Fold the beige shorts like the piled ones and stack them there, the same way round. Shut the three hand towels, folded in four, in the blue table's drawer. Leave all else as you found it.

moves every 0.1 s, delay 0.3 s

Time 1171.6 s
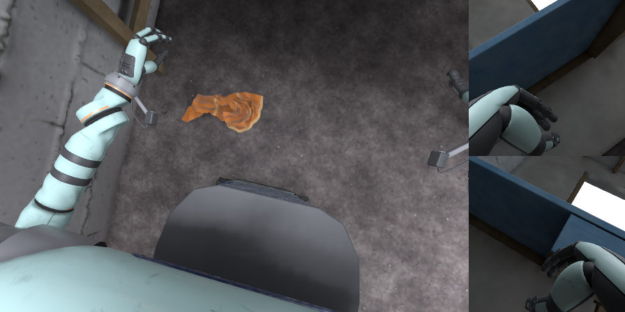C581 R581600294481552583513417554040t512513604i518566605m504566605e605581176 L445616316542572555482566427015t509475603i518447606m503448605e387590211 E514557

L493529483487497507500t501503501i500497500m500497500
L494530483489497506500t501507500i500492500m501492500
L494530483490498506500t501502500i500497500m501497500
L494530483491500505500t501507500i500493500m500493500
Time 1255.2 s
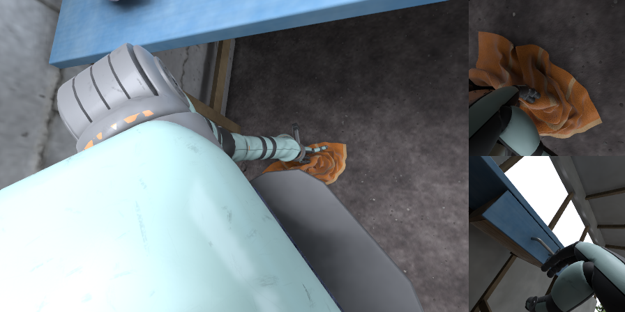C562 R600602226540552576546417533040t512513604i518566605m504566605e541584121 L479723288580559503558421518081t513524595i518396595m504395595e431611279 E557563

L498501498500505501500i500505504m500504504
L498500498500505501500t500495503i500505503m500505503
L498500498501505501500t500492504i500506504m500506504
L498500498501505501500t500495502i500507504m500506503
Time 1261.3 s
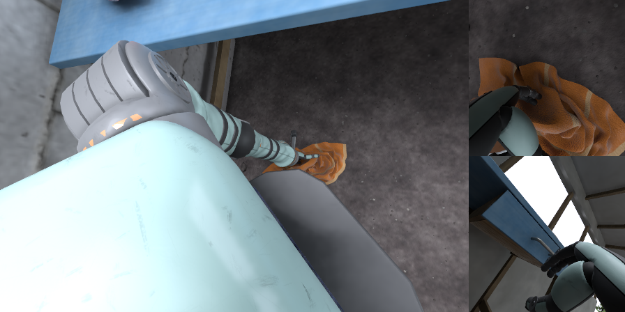C562 R600602226540552576546417533040t512513604i518566605m504566605e541584121 L469731285574567494567426501081t513522596i518399596m504398598e444612284 E557563

L505497499498500499500e507499506
L505496499498500498500e507499505
L505497499498500498500e506499504
L505497499498500498500e504500504
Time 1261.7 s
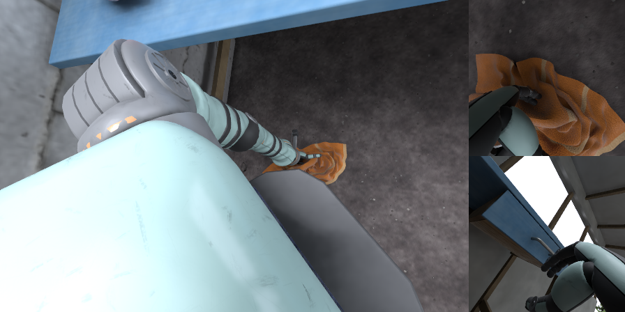C562 R600602226540552576546417533040t512513604i518566605m504566605e540584121 L472731285576565493565424503081t513522596i518398597m504398598e447612287 E557563

L505497499t500498501i500503502m500503502e503500504
L503497500499501499500t500496502m500502501e503499502
L500498500499501500500t501486506i500509504m500505502e502499501
L499498499500501501500t500496502i500503502m500504503e502500501
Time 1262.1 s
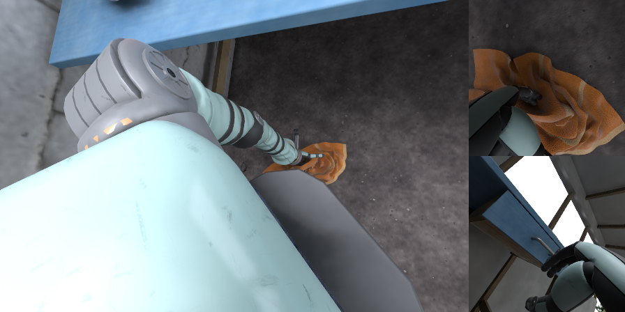C562 R600602226540552576546417533040t512513604i518566605m504566605e540584121 L474730284578562492563422505081t513522597i518399597m504398598e449612288 E557563

L500498499500501501500t500495502i500505502m500503501e502500501
L500498499t500486503i499511503m500506501e501500501
L500498499500501500500t500502499i500503502m500504502e499500502
L499498499500501501500t500503499m500503503e497499504
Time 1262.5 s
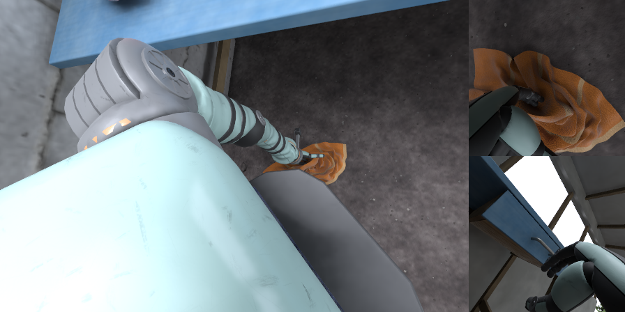C562 R600602226540552576546417533040t512513604i518566605m504566605e540584121 L474730284577563490563423505081t513514601i518406601m504401600e450612289 E557563

L499497500t500506499i500498501m500504504e495499504
L500496499499501500500t500501501i500502502e494499503
Lt500497502i500505502m500505502e494499503
L500497499500501500500t500496502m500506502
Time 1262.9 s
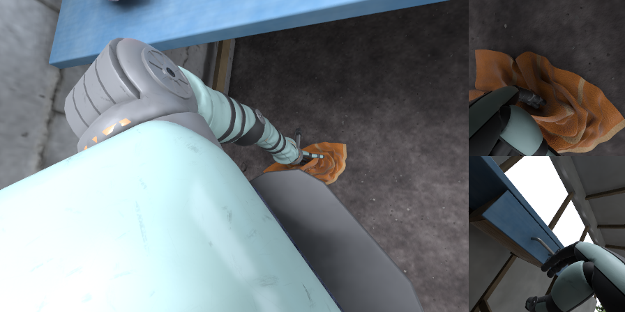C562 R600602226540552576546417533040t512513604i518566605m504566605e540583121 L474730284576564489564424504081t513513601i518409603m504405602e449611290 E557563

L500497500500501500500t500494502i500503501
L500497499500501500500i500504501m500505501
L500497499500501500500t500496501m500505500
Li500502500
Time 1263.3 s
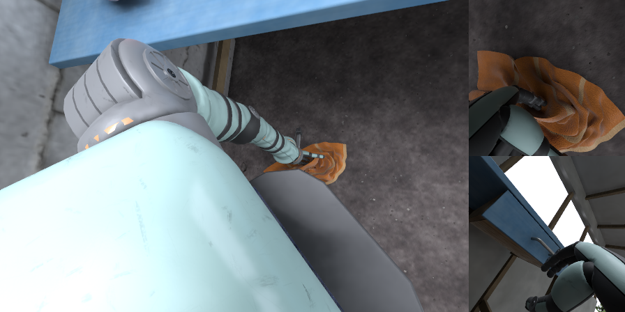C562 R600602226540552576546417533040t512513604i518566605m504566605e540583121 L474730284576564487565424504081t513511603i518413605m504410605e446611291 E557563

Lt500494501i500502500m499500500
Lt500498500i500500499m500501500
hold
Li500499500
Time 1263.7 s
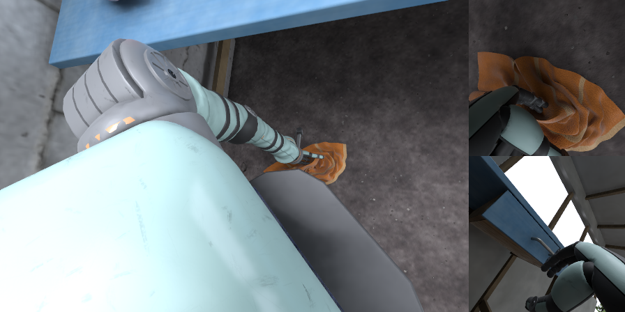C562 R600602226540552576546417533040t512513604i518566605m504566605e540584121 L474729283576564486565424503077t513506604i518417605m504415605e445611291 E557563

Lt500501500m500501500
L499497500 B500499500
L497497502e501499504 B501496500
L494498504e505498507 B502493500
L492498506e505498508 B503491500
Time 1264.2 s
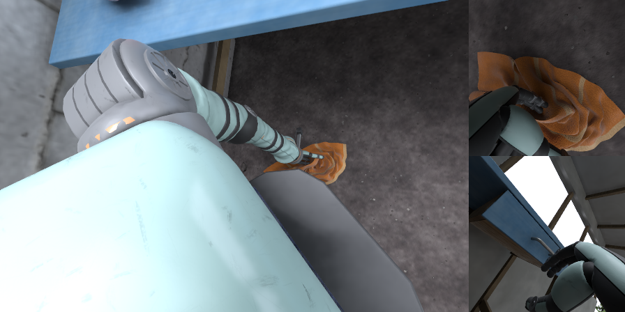C562 R600602226540552576546417533040t512513604i518566605m504566605e541584121 L474729283576564486565424503076t513505604i518416605m504416605e445611291 E557563

L490498506e504499507 B504489500
L492498506e503499505 B503489500
L493498505e501499503 B502491500
L495498503e501499502 B502495500
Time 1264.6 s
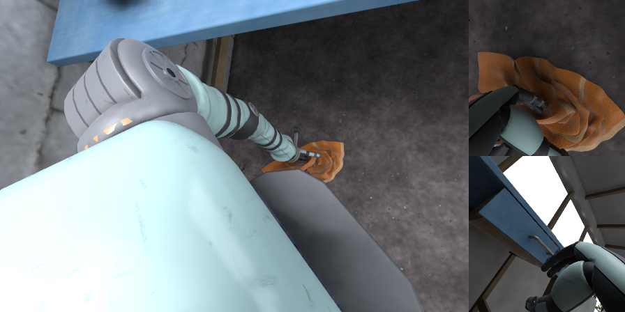C562 R600602226540552576545417533040t512513604i518566605m504566605e541584121 L471729286576564487565424503076t513505605i518416605m504416605e447610293 E557563

Le501499501
L500499500
hold
hold
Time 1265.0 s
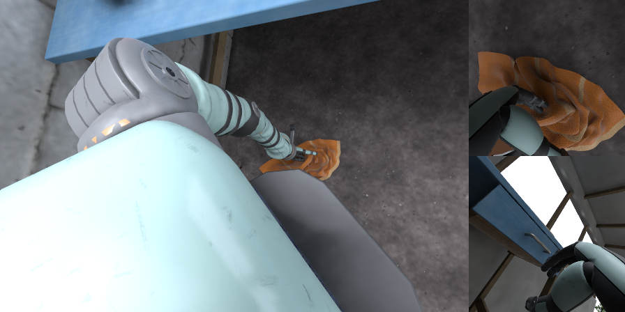C562 R600602226540552576546417533040t512513604i518566605m504566605e540584121 L468729288576564487565424503076t513505605i518416605m504416605e447610295 E557563

hold
hold
hold
hold
L501499500503500501500t500501500i500499500m500499500e506500502
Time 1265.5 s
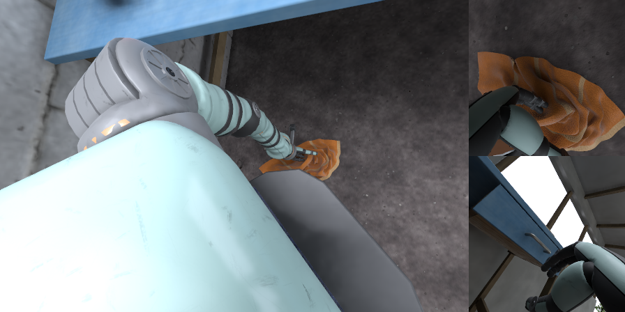C562 R600602226540552576546417533040t512513604i518566605m504566605e540584121 L469729287576564487565424503076t513505605i518416605m504416605e447610294 E557563

L502499499505500504500e507500502
L502499497504500505500t500501500
L501499496504500504500t500501500i500499500m500499500
L500501498505500505500
L500501500506500505500t500502500i500498500m500497500
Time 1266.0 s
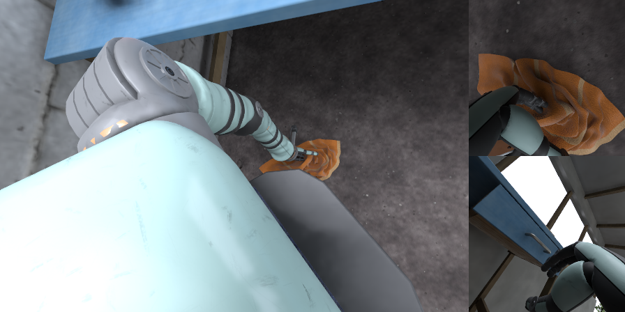C562 R600602226540552576546417533040t512513604i518566605m504566605e540584121 L469730287573568490568427499078t513506604i518415605m504415605e450610295 E557563

L500500501504499503500
L500500501t500502499i500498499m500497500
L499501500501500501500t500502499i500498499m500497500
L498501500t500503499i500496498m500497499
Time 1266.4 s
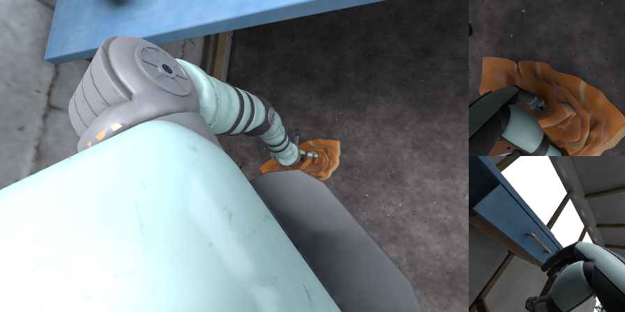C562 R600602226540552576546417533040t512513604i518566605m504566605e540584121 L469730287569572495572431494081t513508604i518413605m504413605e456610293 E557563

L498501499t500503499i500495498m500497499
hold
L501499499500500499500
L502499499499500498500
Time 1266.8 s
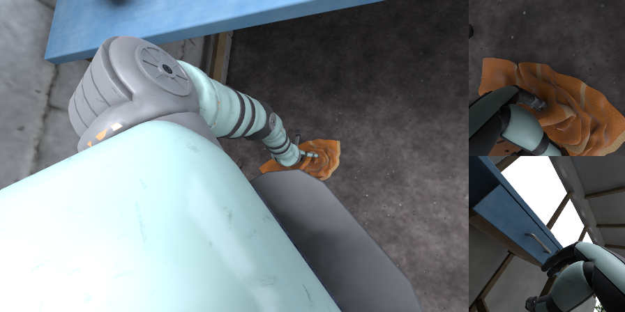C562 R600602226540552576546417533040t512513604i518566605m504566605e540584121 L469732287568573495573432493081t513511603i517414605m504410605e455611290 E557563

L503499499
L504498499499500498500
L504498498498500498500
L503498498498500498500
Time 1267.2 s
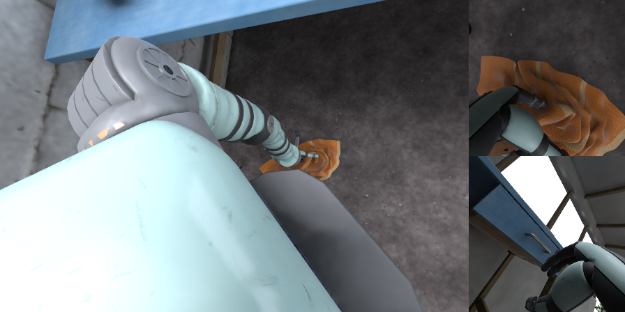C562 R600602226540552576546417533040t512513604i518566605m504566605e540584121 L469732286569572495572430494081t513512603i517413605m504409604e454611289 E557563

L503497498498500498500
L503497498
L504498498499500498500
L504498498498500498500t500498501i500498500m500502501
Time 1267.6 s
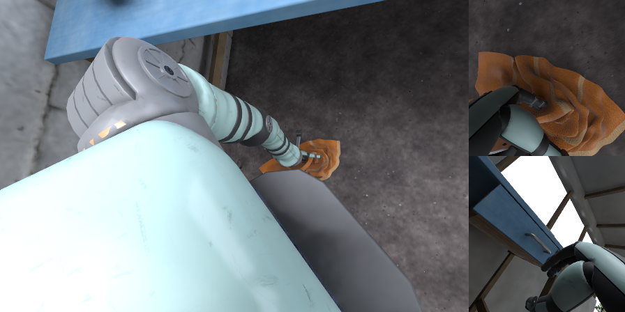C562 R600602226540552576546417533040t512513604i518566605m504566605e540584121 L471732285571570493570428496081t513512602i517413605m504409604e453611289 E557563

hold
L500498499499501500500t500496502i500501501
L500498498t500495501i500503501
Lt500486503i500510502m500504500
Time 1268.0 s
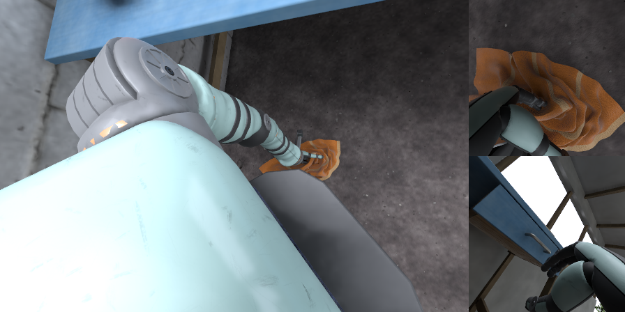C562 R600602226540552576546417533040t512513604i518566605m504566605e540584121 L473731285572569491569427498081t513510603i517412605m504410605e453612288 E557563

L500497499500501500500t500498500i500502500m500505500
L500497499499501500500t500498500i500501499
L500498499t500502499i500497498m500505500
L500498499t500498499i500497498m500505500
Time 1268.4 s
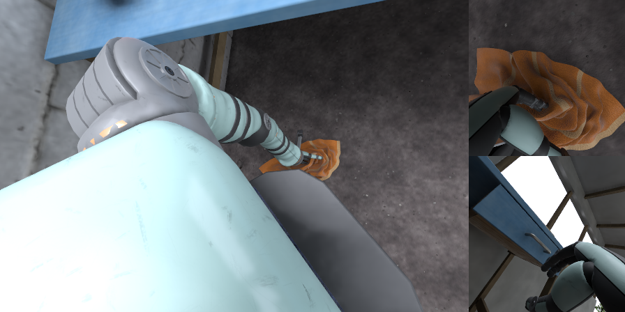C562 R600602226540552576546417533040t512513604i518566605m504566605e540584121 L472731284572569490569427497072t513501605i517421607m504413605e453611289 E557563

L500498499500501500500t500498500m500505500
L500498499499501500500t500496500i501499498m500505500
L500498499499501500500t500494500i500498499m500502500
Lt501480500i500506501m500506500
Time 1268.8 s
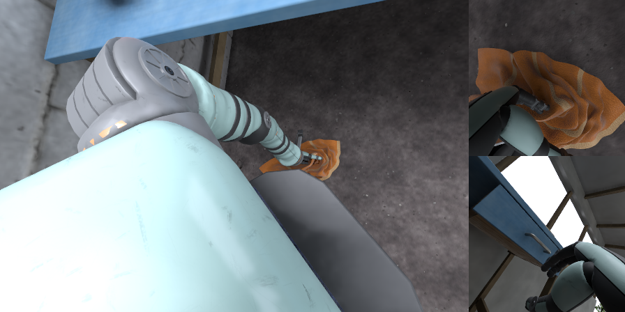C562 R600602226540552576546417533040t512513604i518566605m504566605e540584121 L472731284572569488569428497069t513501604i517421607m504419605e453611290 E557563

Lt500499500i500497499m500502500
Lt500504500i500500499
hold
Li500501499
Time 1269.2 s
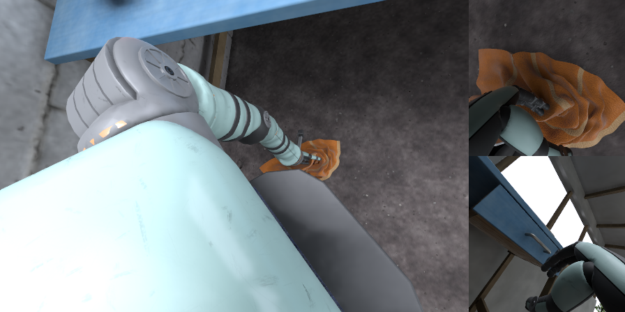C562 R600602226540552576546417533040t512513604i518566605m504566605e540584121 L472731283571569487569428497054t513489605i517422607m504423605e453611290 E557563

Li500502500
hold
L500498499
L499497499
hold
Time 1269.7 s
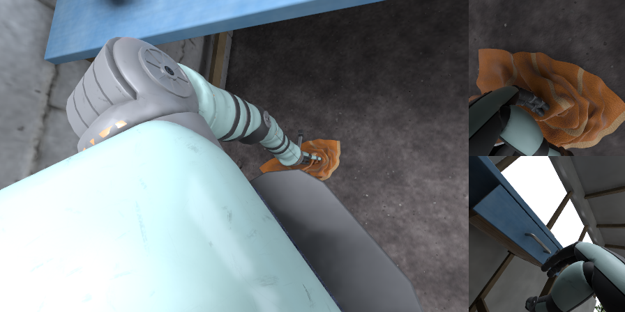C562 R600602226540552576546417533040t512513604i518566605m504566605e540584121 L472731283572569487569428497063t513499605i517422606m504423605e453611290 E557563

hold
hold
L500495500t500502500i500498500m500497500
L498492502t500504500i500496500m500496500
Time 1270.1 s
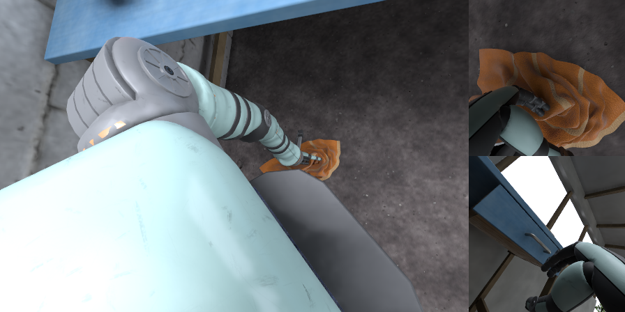C562 R600602226540552576546417533040t512513604i518566605m504566605e540584121 L472731283572569487569428497063t513499605i517423606m504423605e453611291 E557563

L495492503501499501500t500504500m500496500
L494492503502498502500t500503500i500497500m500497500
L496491502502499502500t500503500i500497500m500496500
L496492503502499501500t500503500i500497500
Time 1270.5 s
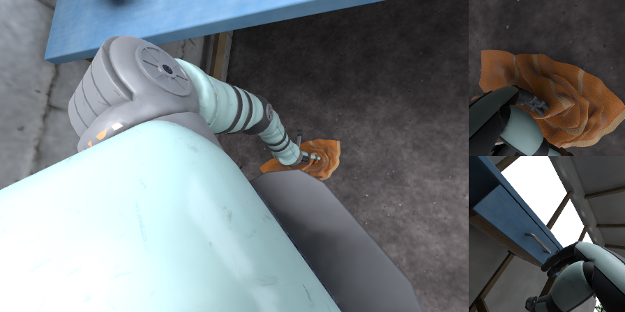C562 R600602226540552576546417533040t512513604i518566605m504566605e540584121 L471729284571569488569428497070t513502605i517419606m504420605e455609296 E557563

L496492503502499501500t500504499i500496499m500496500
L496492502502499501500
L498490502502498501500t500505499i500496499m500495500
L500488502501498500500t500502500i500498500m500498500e502494514
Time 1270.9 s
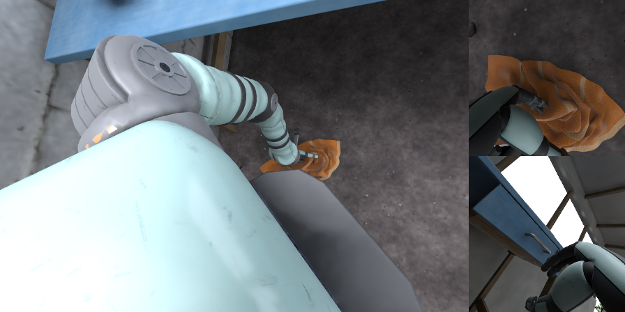C562 R600602226540552576546417533040t512513604i518566605m504566605e540584121 L469726285570571492571430496078t513506605i518415606m504416605e458607302 E557563

L501487502500498499500t500506498i500495498m500493499e498494515
L502487502500498499500t500501500i500501500m500499500e498494513
L502488502501498498500t500505498i500495498m500494498e499494512
L502489502501498498500t500506497i500494497m500495497e501495510
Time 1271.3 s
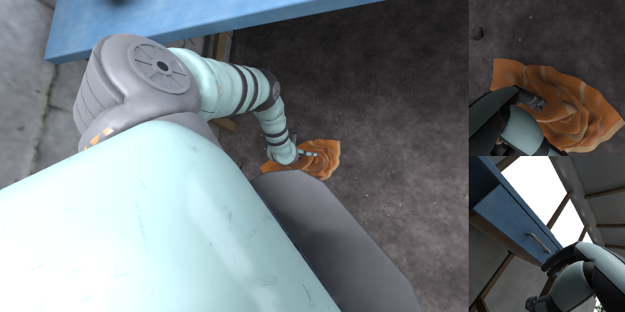C562 R600602226540552576546417533040t512513604i518566605m504566605e540584121 L469721286570572496571430497081t512510603i518412604m504412605e460605308 E557563

L501492501
hold
hold
hold
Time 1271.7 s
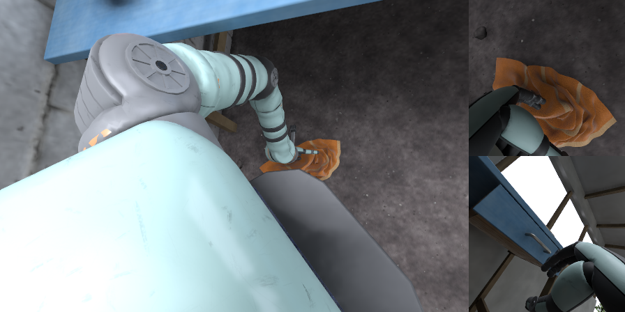C562 R600602226540552576546417533040t512513604i518566605m504566605e540583121 L470717287571570498570429498081t512516601i518406602m504405603e460602312 E557563

hold
Lt500500499
L500500500
hold
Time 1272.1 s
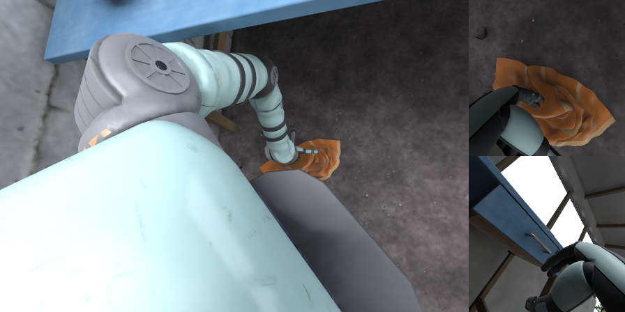C562 R600602226540552576546417533040t512513604i518566605m504566605e540583121 L470717287571570498570429498081t512517600i518405601m504404602e460602312 E557563

hold
hold
L499499500500498500500
L499499499498489499500
L498499498495474499500
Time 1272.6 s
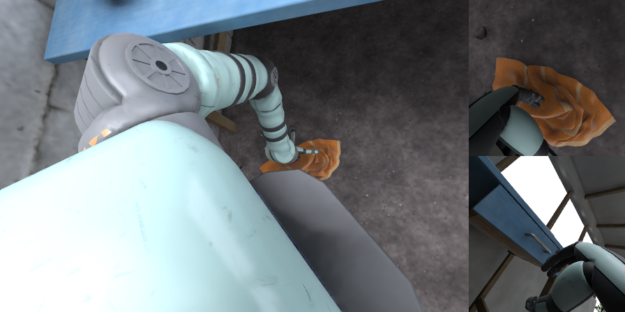C562 R600602226540552576546417533040t512513604i518566605m504566605e540583121 L470717287571570498570429498081t513517600i518405601m504404602e460603312 E557563

L498498500493461498500
L497497507493453497500
L496496514495453497500
L495496516496462497500
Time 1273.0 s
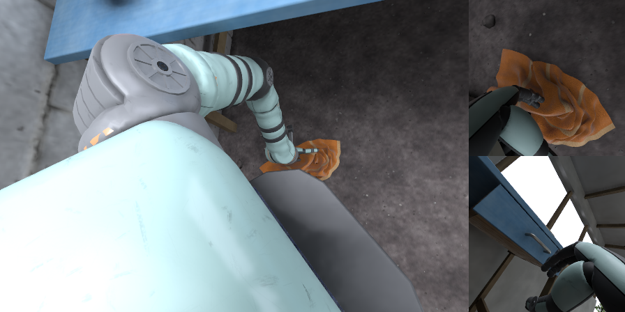C562 R600602226540552576546417533040t512513604i518566605m504566605e540583121 L469717287571570510569429515081t513517600i518405601m504404602e456603312 E557563

L496497512498476498500
L498498506499490499500
L499499502500498499500
hold
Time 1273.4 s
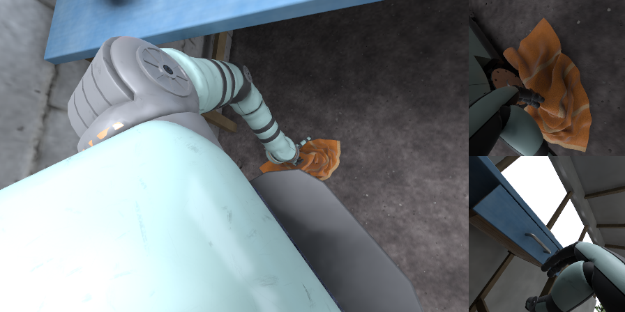C562 R600602226540552576545417533040t512513604i518566605m504566605e540583121 L467716294552570549538430561081t513517600i518405601m504404602e443602313 E557563

hold
hold
L501499497 B501502500
L502499494 B502505500
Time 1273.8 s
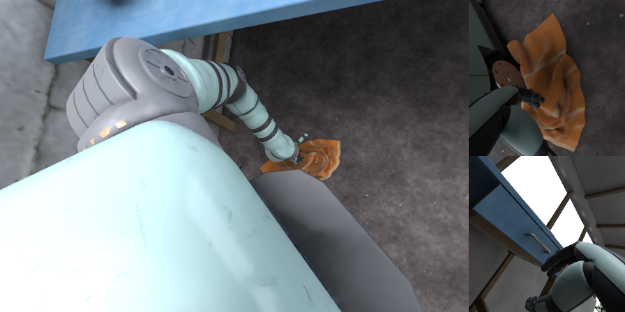C562 R600602226540552576546417533040t512513604i518566605m504566605e540583121 L467716295550570551534430563081t513517600i518405601m504404602e442602312 E557563

L502499493 B502508500
L502499493 B502508500
L502499494 B502506500
L501498496
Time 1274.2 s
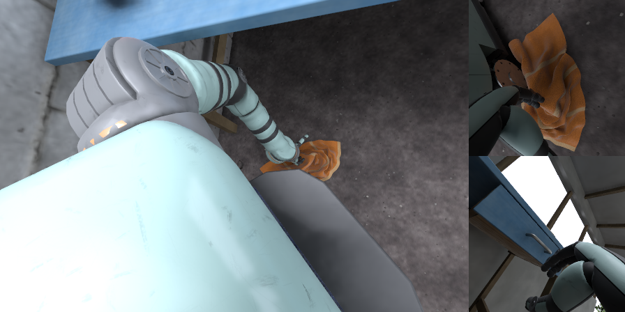C562 R600602226540552576546417533040t512513604i518566605m504566605e540583121 L467716293550570551534430563081t513517600i518405601m504404602e442603312 E557563

hold
L500498500
hold
hold
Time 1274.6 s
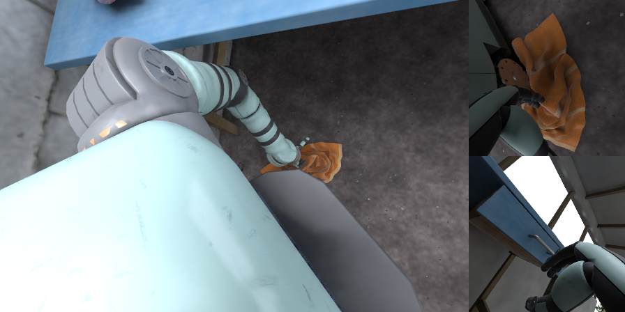C562 R600602226540552576546417533040t512513604i518566605m504566605e540583121 L468716291550570551534430563081t513517600i518405601m504404602e443603311 E557563

L499500501501502500500t500502500i500498499m500498499
L498501503503505500500t500503499i500497498m500497498
L496501505504508500500t500504498i500496497m500495497
L495501506505510501500t500501499i500498499m500498499
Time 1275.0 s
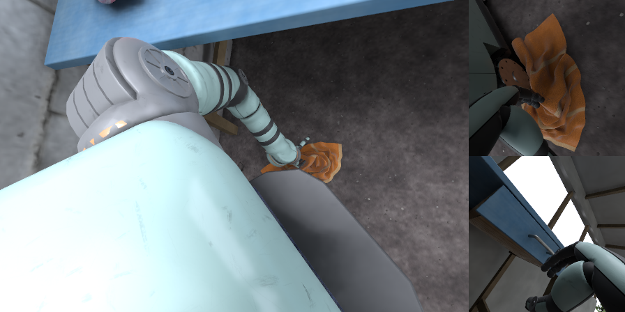C562 R600602226540552576546417533040t512513604i518566605m504566605e540583121 L468716291551570551535430562081t513517600i518404601m504404602e443603311 E557563

L495502507506510501500t499505496i500495496m500495496
L496503508506511501500t500502498i500497498m500498498
L495502507506511501500t498506496i500493495m500493495
L495502507506510500500t501502498i500498498m500498498
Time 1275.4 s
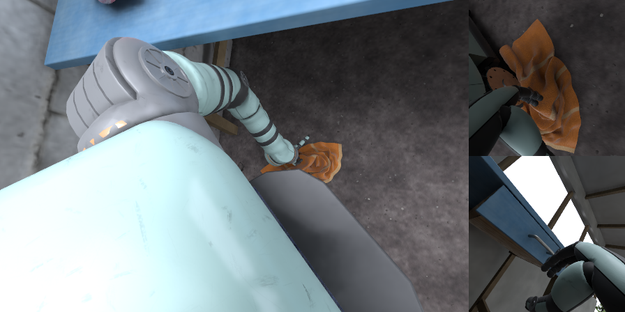C562 R600602226540552576546417533040t512513604i518566605m504566605e540583121 L466718294557566548544426551081t512520598i518401598m504400599e443604310 E557563

L496502507506510500500t501507494i500493495m500493495
L496502506506510501500t501503498i500498499m500498499
L496501505505508501500t500505495i500494496m500494496
L497500504503505500500i500497497
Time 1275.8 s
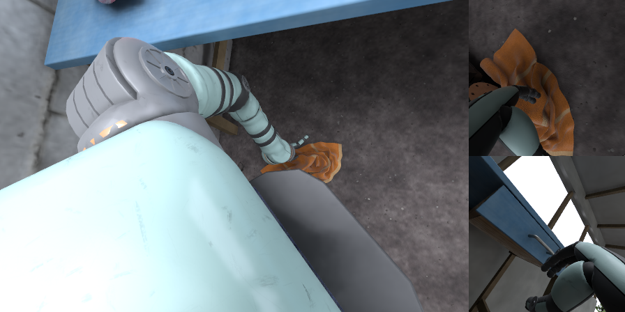C562 R600602226540552576546417533040t512513604i518566605m504566605e540583121 L465719297564563544551422536081t512526594i518396594m504395595e443605308 E557563

L499500502501503500500t500503497
hold
hold
hold
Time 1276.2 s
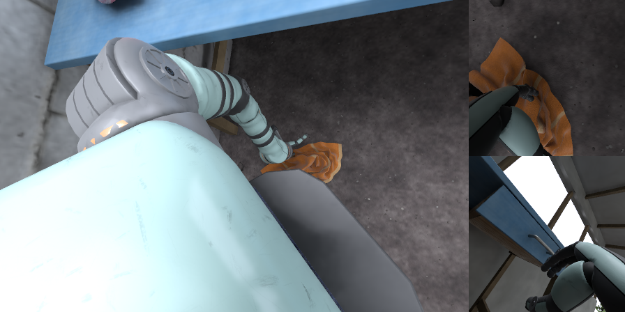C562 R600602226540552576546417533040t512513604i518566605m504566605e540584121 L464720299568561541555421527081t513531590i518391590m504389592e443605307 E557563

hold
hold
L500498500
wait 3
Lt511492506i501498498m500499500
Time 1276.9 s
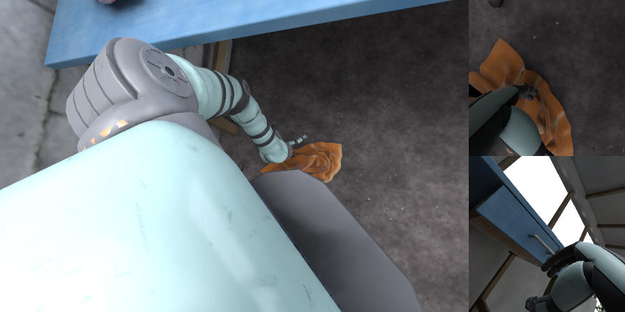C562 R600602226540552576546417533040t512513604i518566605m504566605e540584121 L464720299568561541555421527081t513531589i518390590m504389591e443605307 E557563

Lt537467510i505493495m500493499
Lt551433501i509489491m501485496
Lt540411482i509490490m501482492
Lt515422474i507494493m501489494
Lt496451478m500494495
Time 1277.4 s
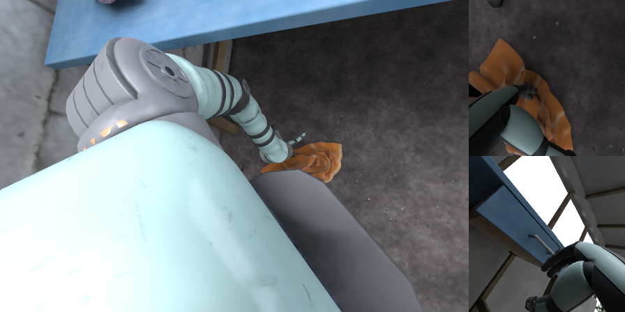C562 R600602226540552576546417533040t512513604i518566605m504566605e540584121 L464720299568561541555421527081t545506599i522383585m504382590e443605307 E557563

Lt490479491
Lt493491497m500498498
hold
L500502500t498498499
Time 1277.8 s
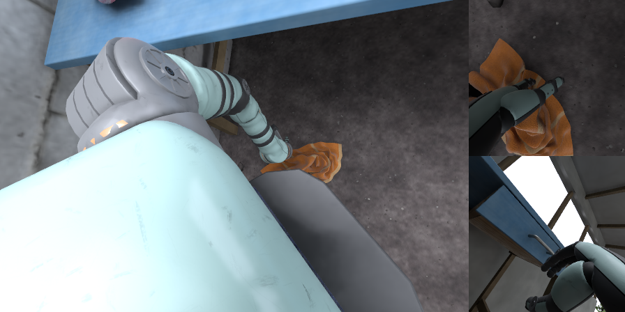C562 R600602226540552576546417533040t512513604i518566605m504566605e540584121 L464720299568561541555421527044t561430574i529377578m504369583e443605307 E557563

L500507500e505505489
L500511499e506508482
L501514499e506510475
L501514499500500499500e506510471
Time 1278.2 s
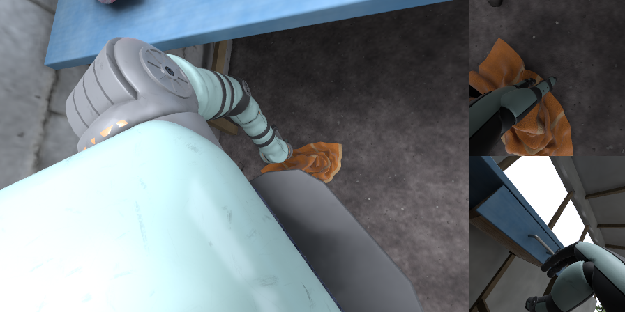C562 R600602226540552576546417533040t512513604i518566605m504566605e540584121 L464722299568561541555421527041t558426573i529377578m504368582e444606305 E557563

L500512498e506509471
L500508498e506507475
L501505498500499501500e505504480
L501502497499499500500e503502488
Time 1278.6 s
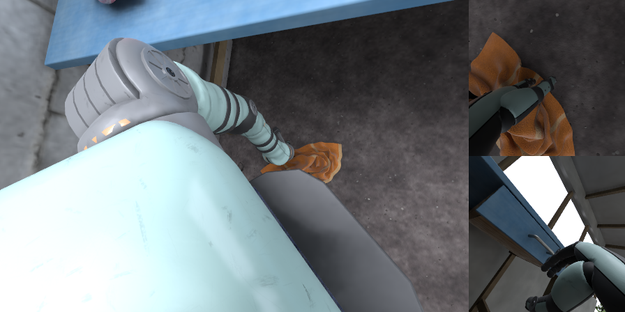C562 R600602226540552576546417533040t512513604i518566605m504566605e540584121 L464728298569560541554420527041t558426573i529377578m504368582e446611293 E557563

L502500496498500499500e502501495
L504499494497500498500e502500498
L505498493497500498500e502500499
L505498492497500498500e502500498
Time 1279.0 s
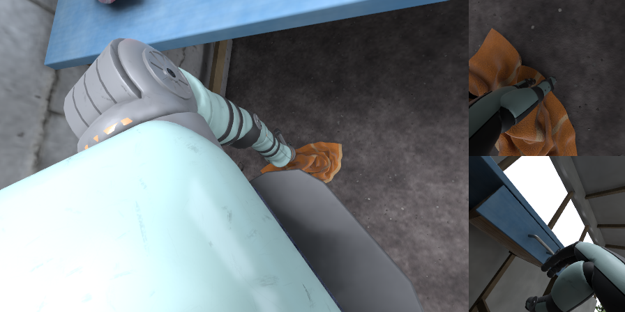C562 R600602226540552576546417533040t512513604i518566605m504566605e540583121 L465730297569561540554421529041t558426573i529377578m505368582e447612288 E557563

L505498492497500498500e502500498
L505499492497500497500e501501498
L505499492497500497500e501501498
L505498493497500498500e502500498
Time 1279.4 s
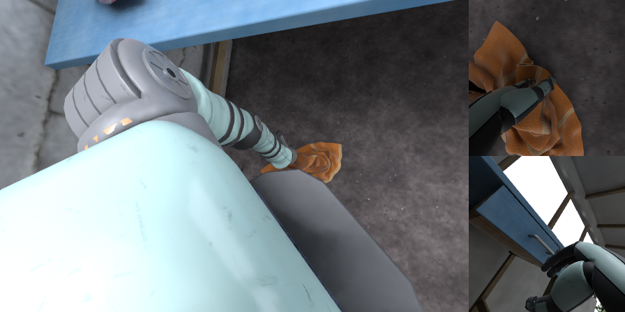C562 R600602226540552576546417533040t512513604i518566605m504566605e540584121 L467730294570561537551421533041t558426573i529377578m505368582e448612287 E557563

L505498493497500498500e502500499
L504498493497500498500e501500499
L503498494497500497500e501500500
L503497496497500497500m496501501e501500501
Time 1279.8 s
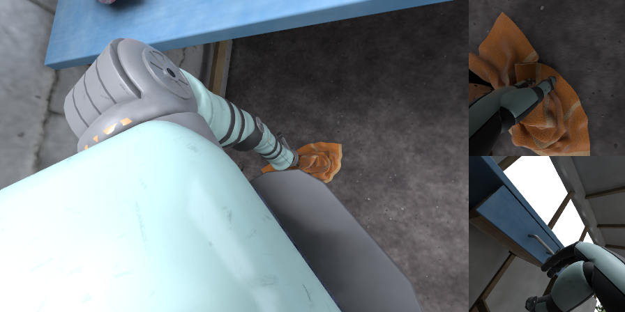C562 R600602226540552576546417533040t512513604i518566605m504566605e540584121 L469730291572560535549420536041t558426573i529377578m507368581e448612286 E557563

L503497496497499497500
L501497497497499498500m494501501
L501497498m493501502
L501496499498499499500m492501502e494499507
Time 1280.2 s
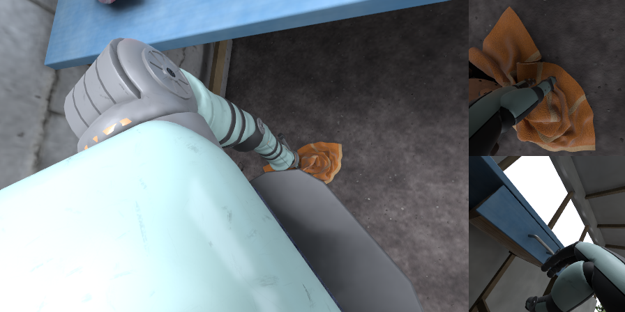C562 R600602226540552576546417533040t512513604i518566605m504566605e540584121 L471730289574559532546420539041t558426573i529377578m509368581e448612286 E557563

L501495499m491501502
L501494499m490501502
L501493498498499499500m489501502
L501492498
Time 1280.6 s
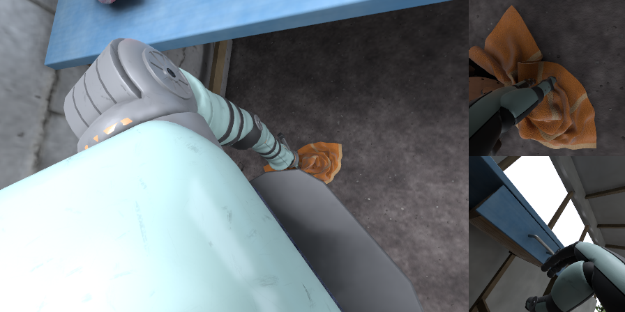C562 R600602226540552576546417533040t512513604i518566605m504566605e540584121 L471729288575559531546421540041t558426573i529377578m509368581e447612288 E557563

L501491499m490502502
L501491499499499498500m490502502
L502491499
L502490499498499499500m492502502
